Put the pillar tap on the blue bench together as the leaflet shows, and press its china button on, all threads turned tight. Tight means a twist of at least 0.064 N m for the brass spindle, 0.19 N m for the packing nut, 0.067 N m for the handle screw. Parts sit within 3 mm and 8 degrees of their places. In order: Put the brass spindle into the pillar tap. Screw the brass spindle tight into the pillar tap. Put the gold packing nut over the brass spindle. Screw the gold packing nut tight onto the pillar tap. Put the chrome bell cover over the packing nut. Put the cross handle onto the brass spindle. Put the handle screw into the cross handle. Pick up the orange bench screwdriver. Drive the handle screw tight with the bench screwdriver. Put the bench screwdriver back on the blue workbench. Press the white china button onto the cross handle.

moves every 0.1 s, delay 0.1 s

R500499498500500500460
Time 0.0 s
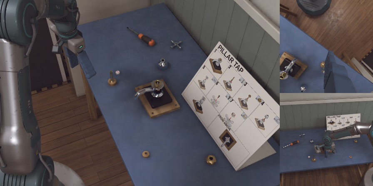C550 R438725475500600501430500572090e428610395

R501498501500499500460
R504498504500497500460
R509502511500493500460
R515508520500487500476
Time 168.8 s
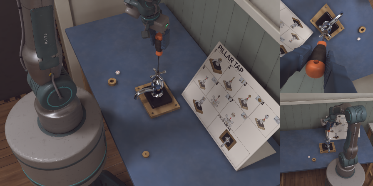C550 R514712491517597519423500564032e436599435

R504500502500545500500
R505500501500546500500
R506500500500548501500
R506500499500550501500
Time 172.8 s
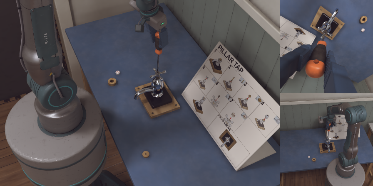C550 R514710491517597517430500572032e436599435

R496499493500451500500
R497499493499449499500
R499499492500447499500
R500499492500446500500
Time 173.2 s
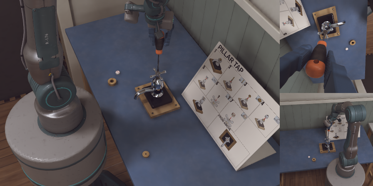C550 R513710489502597523400501505032e439599435

R501499493500446500500
R503499493499446499500
R503500494500451499500
R503501496500459499500
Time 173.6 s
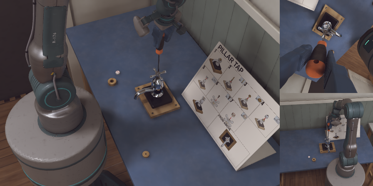C550 R514710486485597517427501431032e448601439

R502500497500474499500
R500499498500490500500
R499499499500498500500
hold
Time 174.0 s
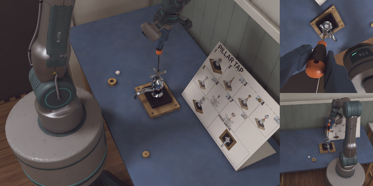C550 R515710485480597511453501412032e453602441

hold
R499500500
R498502500
R498504500
R499504500
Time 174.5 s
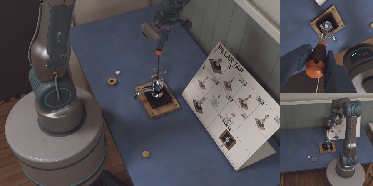C550 R515711485480597511453501412032e453602442

R499503499
R499499499
hold
hold
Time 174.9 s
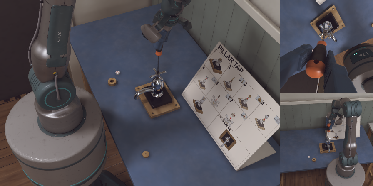C550 R515712485480597512453501412032e454603442

hold
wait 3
R499500499500501500500
R499500500500509500500
R498500500500518500500
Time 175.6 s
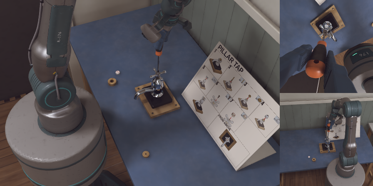C550 R515712485480597512451501413032e454603442

R497500501500530500500
R496500503500540500500
R495500504500547500500
R496500506500552500500
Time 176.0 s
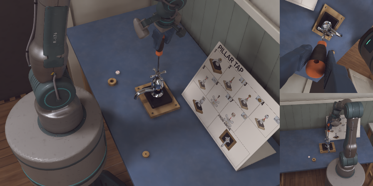C550 R514712486488597521415501447032e449601439

R497500506500555500500
R498500507499554500500
R500500506500551500500
R501500505500547501500
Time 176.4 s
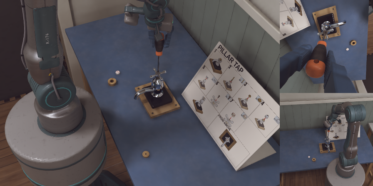C550 R513712489507597523403501525032e440599436

R502500504500545501500
R503500504500545500500
R503501503500544500500
R504501502500544500500
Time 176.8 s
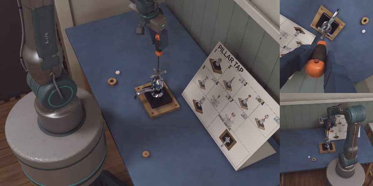C550 R515712492520597514442500581032e437599436

R505501501500545500500
R505501500500548500500
R506501499500551500500
R506500497501553500500
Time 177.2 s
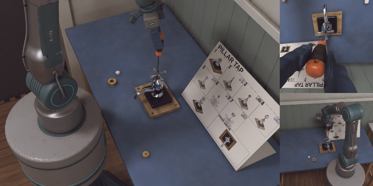C550 R517712493525597498508500600032e440600440

R506500496501554500500
R505501495500555500500
R505501494500555501500
R503500492501555500500
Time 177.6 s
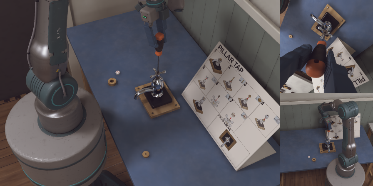C550 R520712491516597481578499562032e448602447

R502500491501555500500
R500500491500555500500
R499500491500555500500
R498500492500550500500
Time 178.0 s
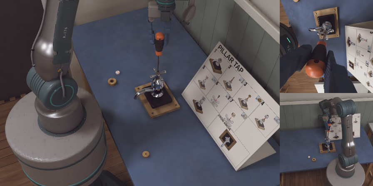C550 R521712488497597477599499484032e456605452

R497500493500542500500
R497500495500528500500
R498500498500513500500
hold
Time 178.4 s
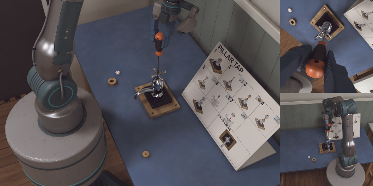C550 R520712486486597482577500436032e459606451

hold
R499500499500499500500
R499496499501496500500
R499492499501493500500
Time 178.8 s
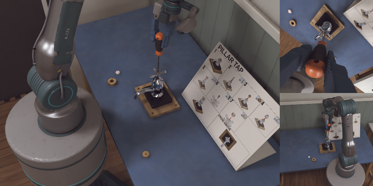C550 R520712486486597482577499436032e460606451

R500492500501487500500
R500495501500481500500
R501497503500471500500
R500498505500461500500
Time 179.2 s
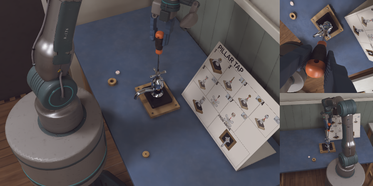C550 R521710487490597480590500456032e458605451

R499499506501453499500
R498499506501449499500
R497498506500447500500
R496498506500446500500
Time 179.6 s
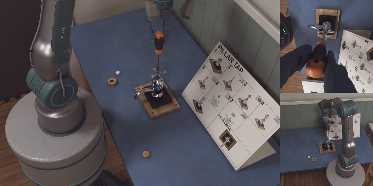C550 R521710490507597478596499527032e453604450

R495498505501446500500
R493498503501446500500
R492499501500446500500
R492499501500446500500
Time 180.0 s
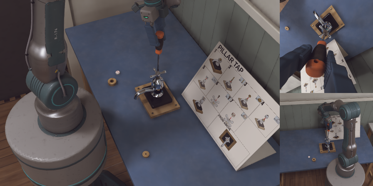C550 R518710492521597490546499589032e444601444

R493499500500448501500
R493498498500450501500
R493498496500452500500
R493498495500452500500
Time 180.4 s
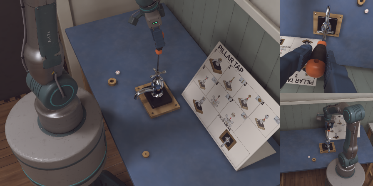C550 R516710492523597507470500595032e438599438

R494499495500453500500
R495499495500454500500
R496498494500454500500
R497498493500451500500
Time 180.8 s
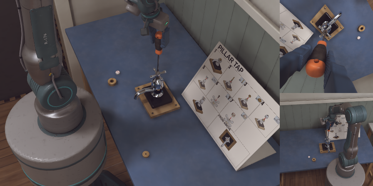C550 R513710490513597520416500554032e436599435

R498499492499449500500
R500499492499447499500
R501499493500446499500
R502500493500446500500
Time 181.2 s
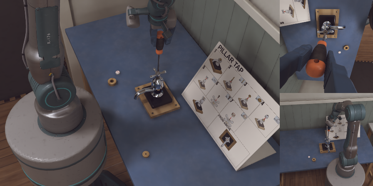C550 R513710487496597523402501479032e441599436

R503500493500447500500
R504500495500453499500
R503500496500463499500
R501500498500479499500
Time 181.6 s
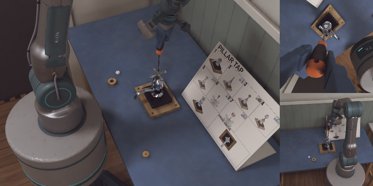C550 R515710485482597514442501418032e451602440

R499499499500493500500
hold
R499499499
hold
R499501499
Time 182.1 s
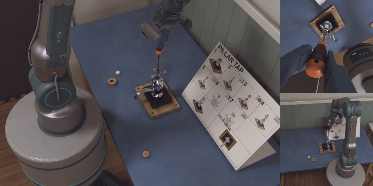C550 R515711485480597511453501412032e453602441

R499502499
R499502499
R499502499500501499500
R498501500500508500500
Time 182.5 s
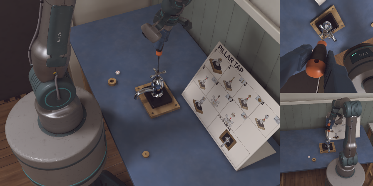C550 R515712485480597512452501412032e454603442

R497500501500518500500
R496499502500530500500
R495499503500539500500
R495499504500547500500
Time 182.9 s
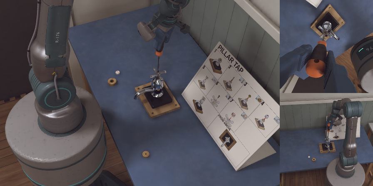C550 R514712485484597517431501428032e451602440

R495499506500552500500
R497500506499554500500
R498500506500554501500
R500500506500552501500
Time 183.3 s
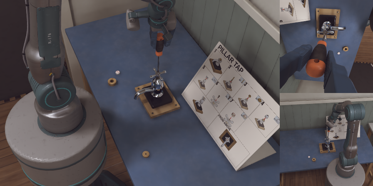C550 R513712488500597523400501495032e441600436

R501500506500549501500
R502500505500547500500
R503500504500546500500
R504500503500546500500
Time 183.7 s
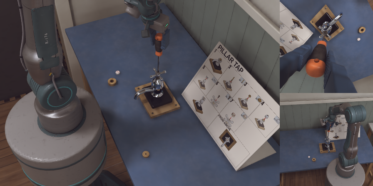C550 R514712491516597518424501565032e437599435

R505500502500547501500
R505500501500548500500
R506500500500551500500
R506500498500554500500
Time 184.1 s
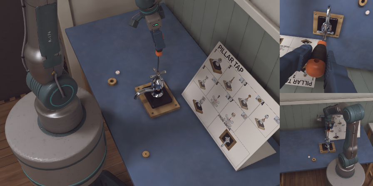C550 R516712493524597504485500599032e439599439

R507500497500555500500
R506500495500555500500
R505500494500555500500
R504500492500555500500
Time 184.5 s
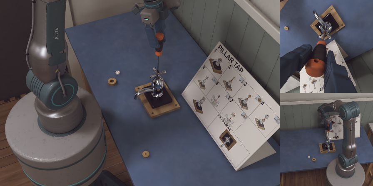C550 R519712492519597486562499578032e446602446

R503500491500555500500
R501500491500555500500
R499500491500555500500
R498500491500554500500
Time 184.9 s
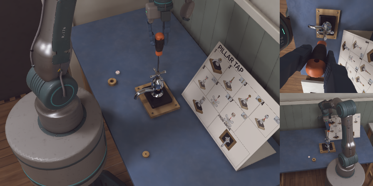C550 R521712489502597477600499507032e454604451

R497500492500547500500
R497500494500537501500
R498500497500522500500
hold
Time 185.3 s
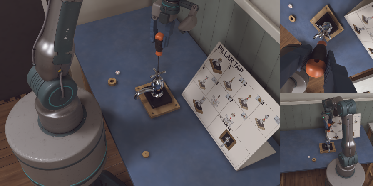C550 R520712486487598482581500441032e459606451

R499500499500501500500
hold
R499499499500499500500
R499495499501497499500
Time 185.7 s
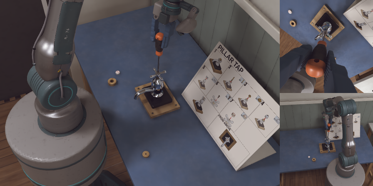C550 R520712486486597483576500435032e459606451

R499492498501493499500
R500492499501487499500
R501495501501481500500
R501498503500471500500
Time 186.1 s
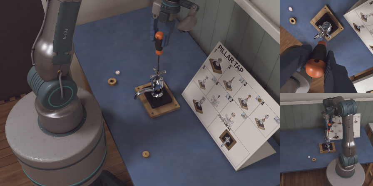C550 R520710486489598482583499444032e457605450

R501499505500461500500
R500499506500453499500
R499498506501449499500
R497498506501447500500
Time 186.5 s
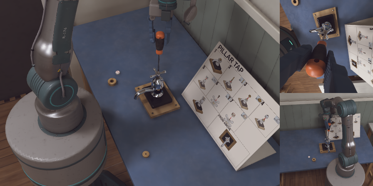C550 R521710488500598479600499497032e454604450

R496498505500446500500
R495499505500446500500
R494499504501446500500
R493498502501446500500
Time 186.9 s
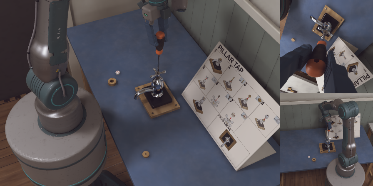C550 R520710491516598485571499571032e447602446

R492498501500446500500
R492498500500447500500
R492499499500448501500
R493499497500450501500
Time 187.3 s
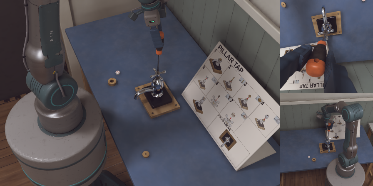C550 R517710492523597501497499600032e439600439

R494499496500452500500
R494498495500453500500
R494498494500453500500
R495499494500452500500
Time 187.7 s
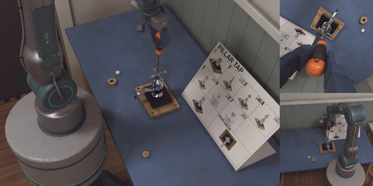C550 R514710491516597516431500572032e437599435

R497499493500450499500
R498499492499448499500
R499498492499447499500
R501499493500446500500
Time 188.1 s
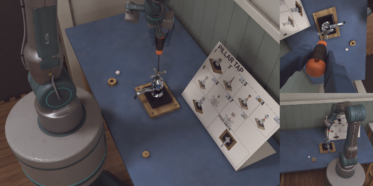C550 R513710488502597522400501505032e440599436

R502500493500445500500
R503500493500448499500
R503500494500455499500
R502500496499466499500
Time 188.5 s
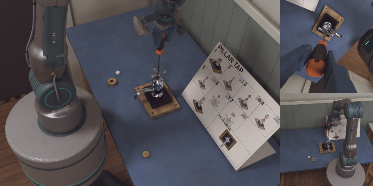C550 R514710486486598517427501431032e449601439

R501500498499482500500
R499499499500494500500
hold
hold
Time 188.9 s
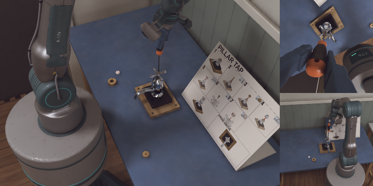C550 R515711485481598510453500412032e453602441

hold
R499500501
hold
R498500501
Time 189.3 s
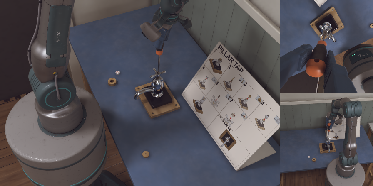C550 R515711485482598511453501412032e453602441

R499501500
R499502499
R499503499
R499499499
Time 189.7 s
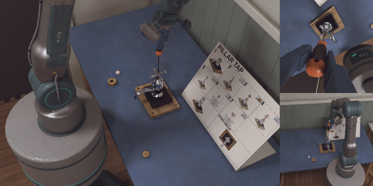C550 R515712485481598510453501412032e453602442

hold
hold
hold
hold
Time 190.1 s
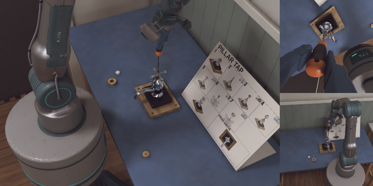C550 R515712485481598511453501412032e453602442

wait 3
R499500500500502499500
R499500500500509499500
R498500501500518500500
R497500502500529500500
R496499503500539499500
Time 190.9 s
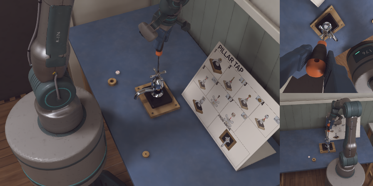C550 R515712485483598513441500419032e452602441

R496499504500547499500
R496499506500552499500
R498499507500554500500
R499499507500554500500
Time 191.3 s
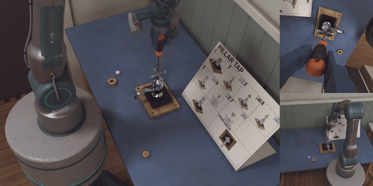C550 R513712488495598521403501475032e444600438

R501499506500552500500
R502499505501550500500
R503499504501548500500
R503499504500548500500
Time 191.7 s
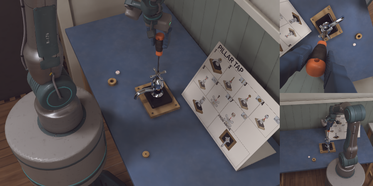C550 R514712491512598519414500551032e438599436

R504499503500548500500
R505499501500548500500
R505499500501548500500
R506499499500551500500
